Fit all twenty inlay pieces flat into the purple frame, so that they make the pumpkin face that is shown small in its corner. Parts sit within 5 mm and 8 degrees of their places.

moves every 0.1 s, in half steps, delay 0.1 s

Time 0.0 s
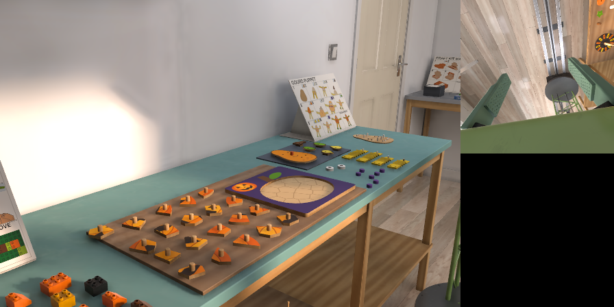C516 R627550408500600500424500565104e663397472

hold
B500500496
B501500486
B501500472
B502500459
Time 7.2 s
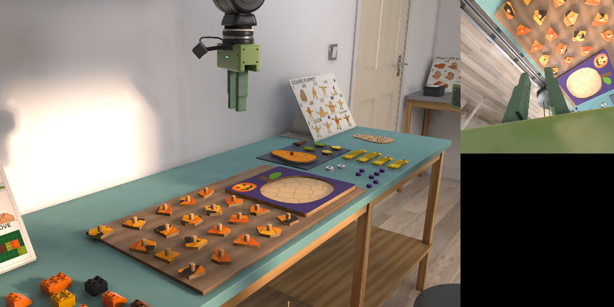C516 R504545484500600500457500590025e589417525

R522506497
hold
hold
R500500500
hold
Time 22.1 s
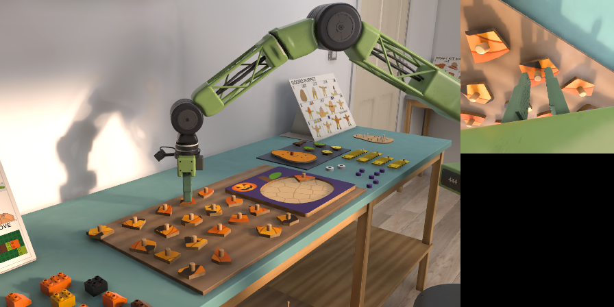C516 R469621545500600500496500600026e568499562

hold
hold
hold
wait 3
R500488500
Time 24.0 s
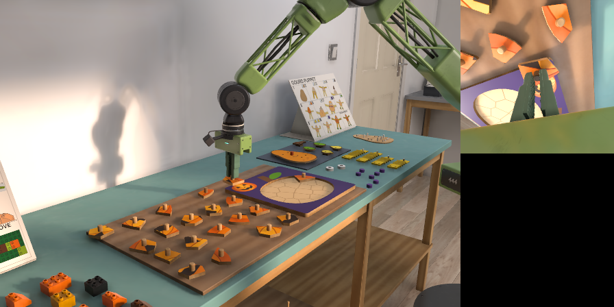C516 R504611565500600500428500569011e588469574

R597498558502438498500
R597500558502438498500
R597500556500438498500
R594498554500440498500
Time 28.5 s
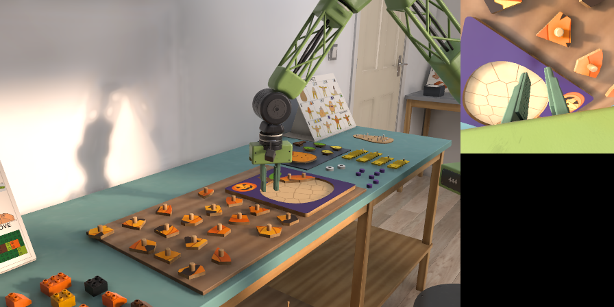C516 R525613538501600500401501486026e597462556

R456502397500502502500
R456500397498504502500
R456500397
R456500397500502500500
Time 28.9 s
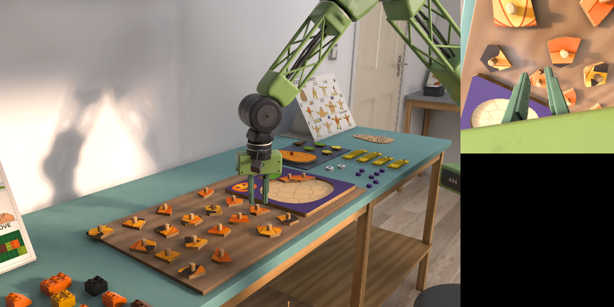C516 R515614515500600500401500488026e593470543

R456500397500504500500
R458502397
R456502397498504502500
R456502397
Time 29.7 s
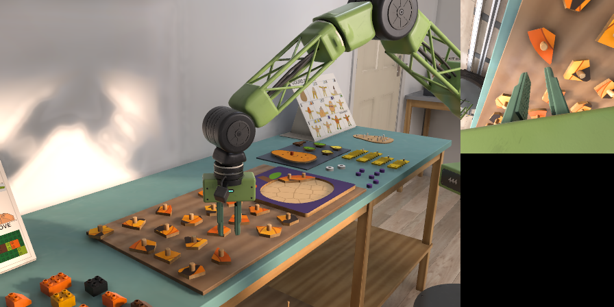C516 R496614471501600501400501493026e585494518

R484504465
R493504485
hold
R500500500
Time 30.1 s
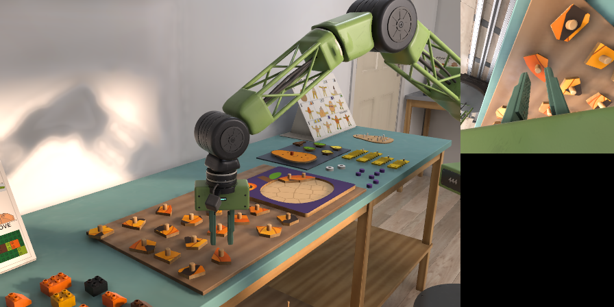C516 R494615467500600500400500494026e585498515

R500500500
hold
R500506500
R498516500
R498524500
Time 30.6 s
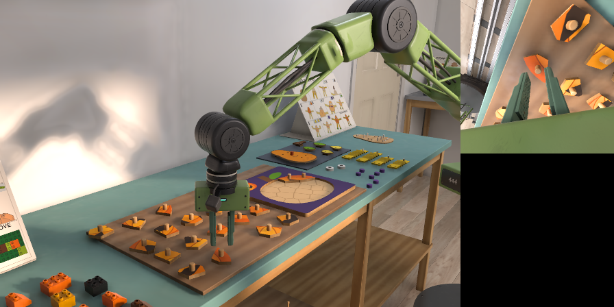C516 R494615467500600500400500494026e584498515

R498526500
R500520500
R500514500
R500506500
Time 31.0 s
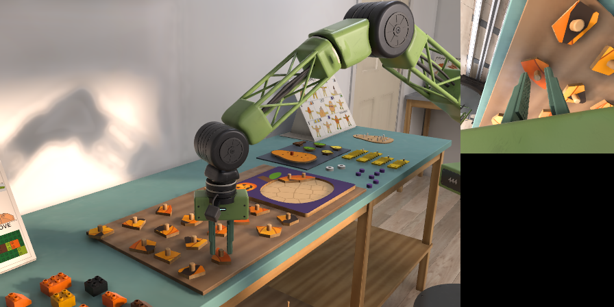C516 R494621467500600500400500494026e583501514

hold
R500500500500500500483
hold
hold
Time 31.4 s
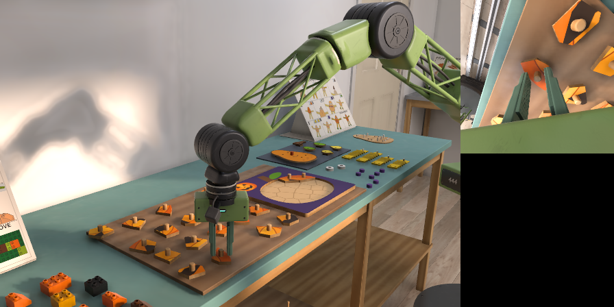C516 R494621467500600500400500494021e583501514

hold
hold
hold
R500500500500500500497
hold
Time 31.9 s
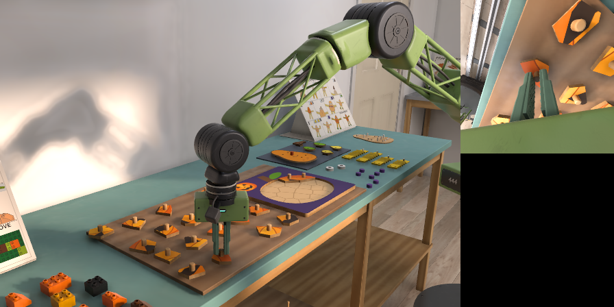C516 R494621467500600500400500494011e583501514

hold
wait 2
R500488500
R500472502
R506458507
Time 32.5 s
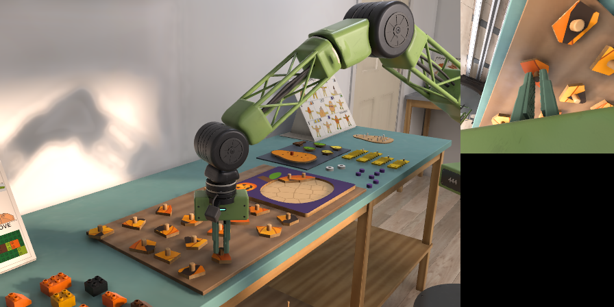C516 R494619467500600500400500494011e583501514

R512456518
R528468541500498500500
R544482566500496500500
R556492582
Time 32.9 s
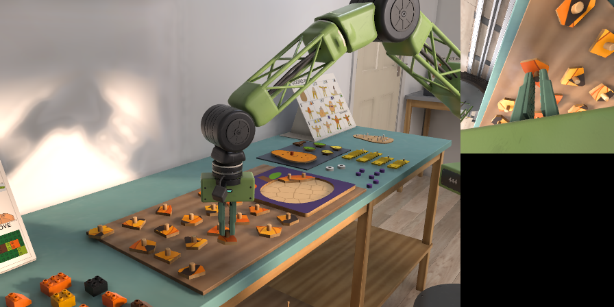C516 R500611475499600500400499492011e588488521

R561498589500496498500
R563500594
R563500594502496500500
R562498592502496500500
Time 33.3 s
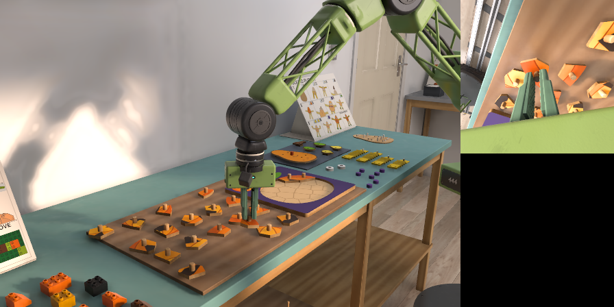C516 R512611493500600499400500490011e593477529

R562498592502496500500
R563500594500496498500
R562498592500496498500
R562500592502496500500
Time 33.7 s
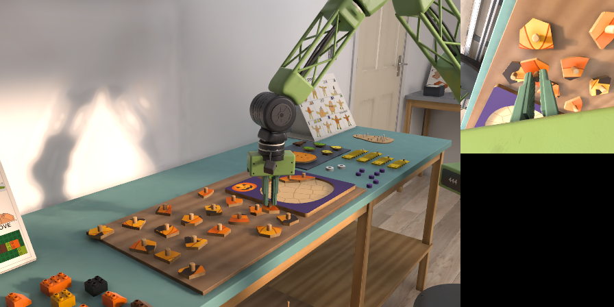C516 R525611513500600499401500487011e599465541

R564500592502496500500
R562498592502496498500
R560498593500496498500
R562500592500496500500
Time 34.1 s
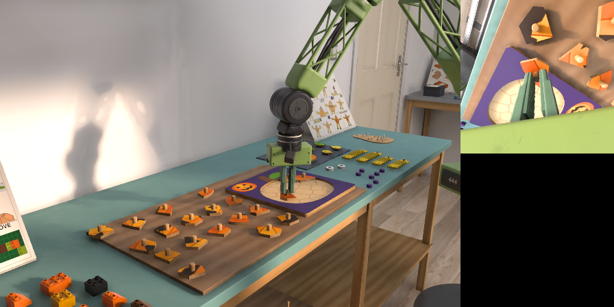C516 R539611534500600500401500484011e605456552

R563500594502496500500
R562500592502496500500
R562500592
R562500592500496498500
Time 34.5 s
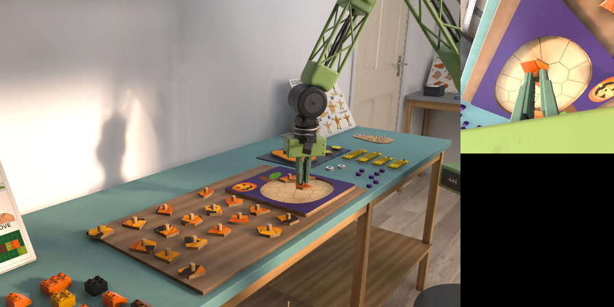C516 R555611557499600500402499481010e612447567

R562500592
R562500592502496500500
R559500587502496500500
R547502569
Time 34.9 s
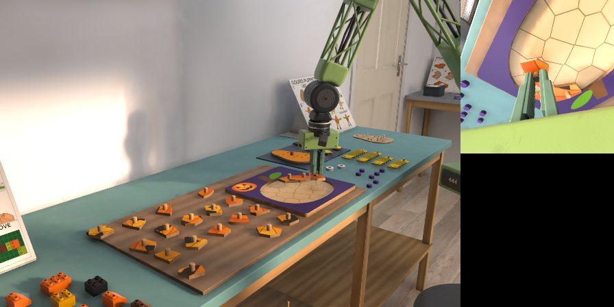C516 R567611575499600500402499478010e616444577

R532506548502498500500
R518516525
R507524511
R500526502
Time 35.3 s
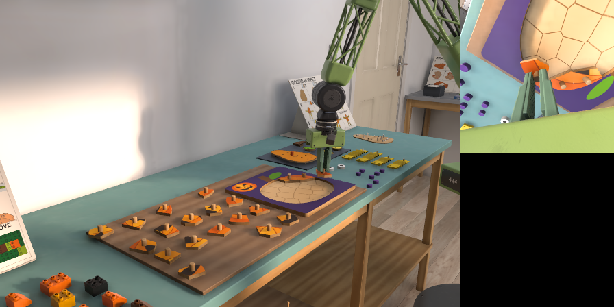C516 R573613584499600500403499477010e617442584

R500520500
hold
hold
R500500500
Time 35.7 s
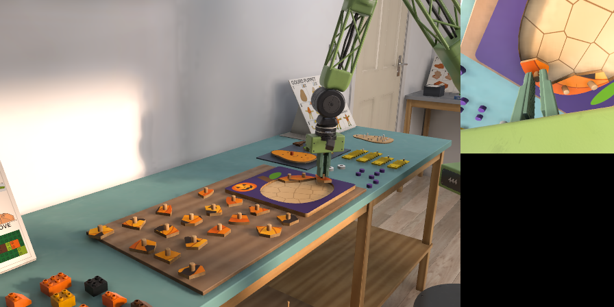C516 R573617584500600500403500477010e613445584

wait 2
R500500500
R498504500
R498508500
R500510502
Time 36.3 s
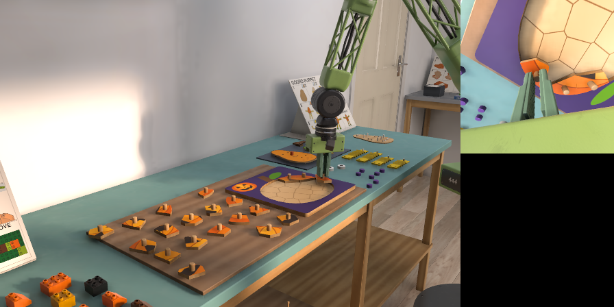C516 R573617584500600500403500477010e613445584

R500508502
R500508502
R501508504
hold
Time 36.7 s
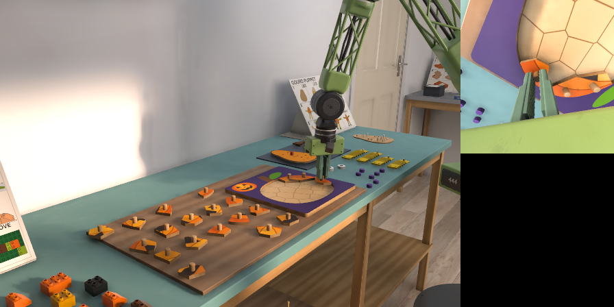C516 R573620584500600500403500477010e611447585

R500502502
hold
hold
R500500500500500500515
hold
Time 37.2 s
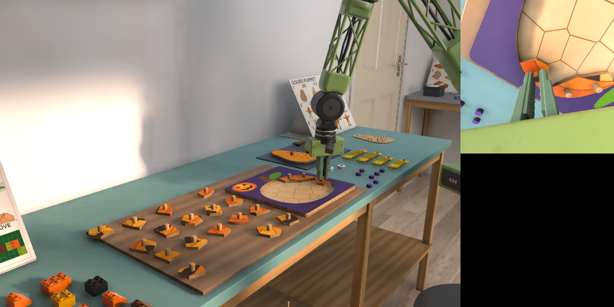C516 R573620585500600500403500477010e611447585

hold
hold
hold
R500490500
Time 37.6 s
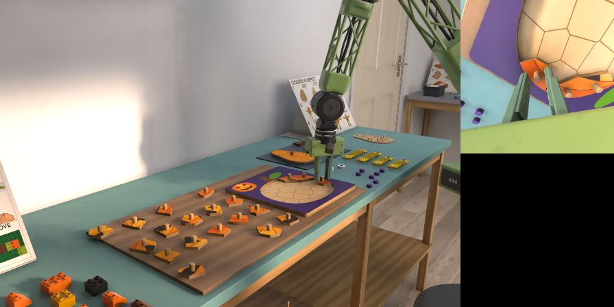C516 R573620585500600500403500477026e611447585

R498478498
R493470489500504500500
R486472474500508500500
R470482447500516500500
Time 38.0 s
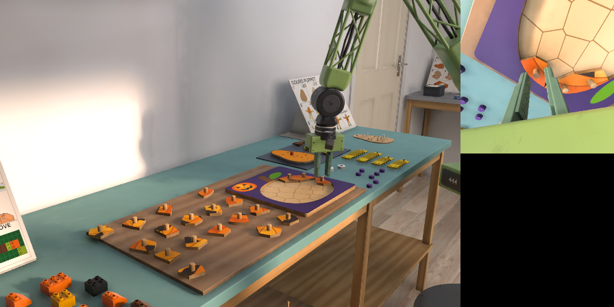C516 R572615583500600500402500479026e615444583

R456494426500524500500
R447502410500528500500
R446500406500530500500
R445500404498530500500
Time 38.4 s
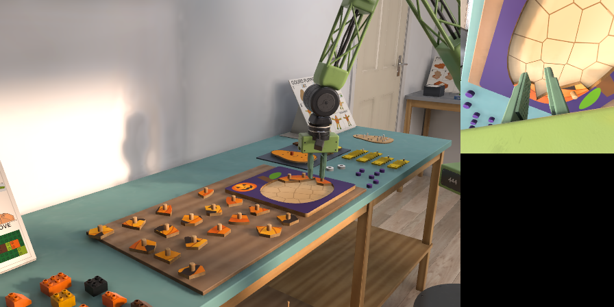C516 R562613566500600501400500497026e612447571

R445502402498530500500
R445500402498530500500
R443500402498530500500
R443500404500532500500
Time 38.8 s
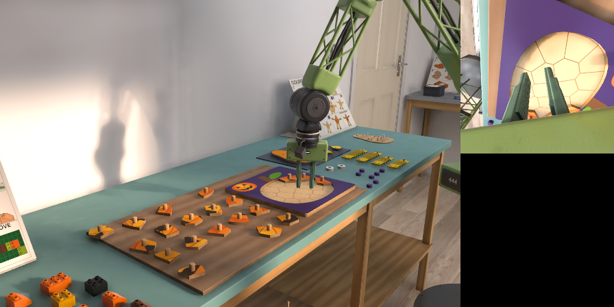C516 R551614547500600500401500517026e609451561

R445500404500532500500
R443502404498530500500
R443500404498530500500
R445502402498530500500
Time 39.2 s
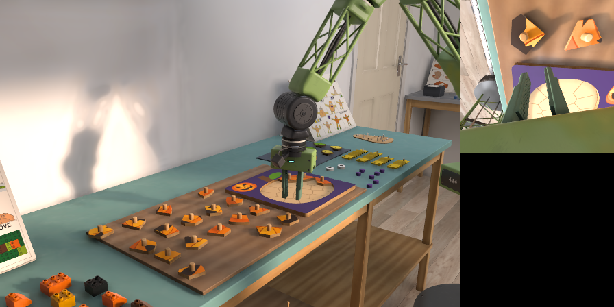C516 R539613526501600500408500540026e604458548

R445500404498530502500
R449502413500528502500
R456504426500524500500
R470506449498516500500
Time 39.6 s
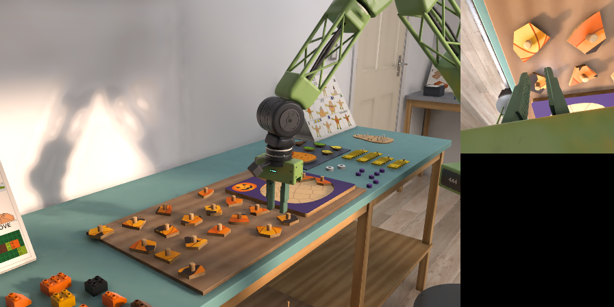C516 R527614506500600500420500560026e600466536

R484504475498508500500
R496502491
hold
R500500500
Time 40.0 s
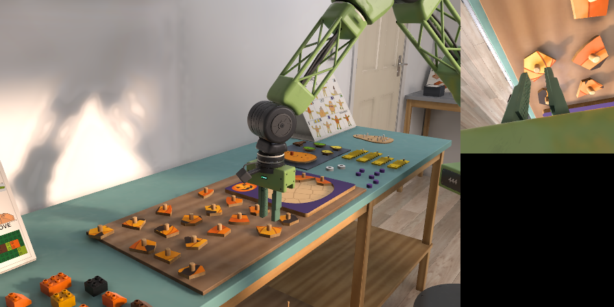C516 R523615498501600500425501566026e598470532

hold
R500502500
R500510500
R498520500
R498526500
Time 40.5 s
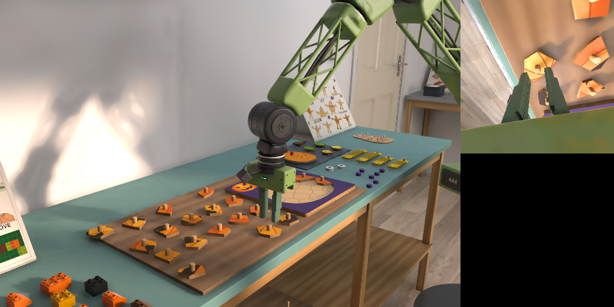C516 R523616498500600500425501566026e597471532

R500524500
R500518500
R500510500
R500504500
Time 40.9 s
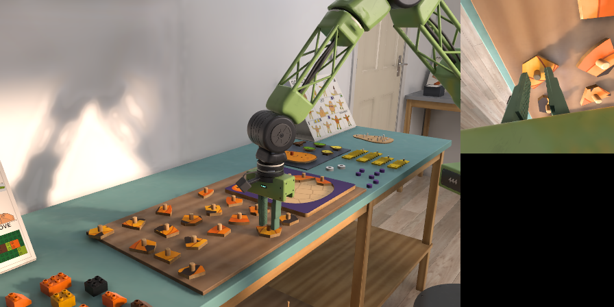C516 R523620498501600500425501566026e595473531

hold
R500500500500500502483
hold
R500500500500500500500
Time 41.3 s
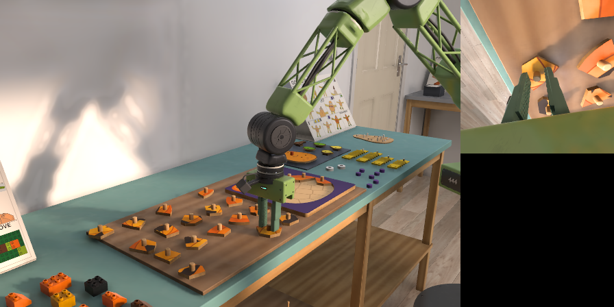C516 R523621498500600500425500566025e595474531

R500500500
hold
hold
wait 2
R500488500
